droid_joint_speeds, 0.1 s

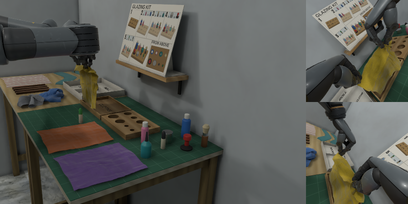R joints 89 33 -81 105 47 -56 68, 560 176 254, 16 13 -98, 77 60 21, 0, tips 15 38 123, 24 52 125, 6 50 124, -14 43 57. L joints 22 100 -25 122 81 -36 21, 572 323 239, 16 -6 -98, -91 37 -17, 0, tips 16 -45 123, 24 -51 125, 6 -46 123, -14 -43 56. Torso joints 649. Base. Camera 49 -1109 531, 55 77 -32, 82 -57 5

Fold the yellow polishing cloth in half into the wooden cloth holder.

[-0.01, -0.02, -0.01, -0.03, -0.01, 0.02, -0.01, 1.00, 0.000, 0.000, 0.000, 0.000, 0.000, 0.000, 0.000, 0.000, 0.000, 0.000, 0.000, 0.000, 0.04, -0.10, -0.04, -0.06, -0.04, -0.05, -0.04, 1.00, 0.000, 0.000, 0.000, 0.000, 0.000, 0.000, 0.000, 0.000, 0.000, 0.000, 0.000, 0.000, 0.000, 0.000, 0.000, 0.00]
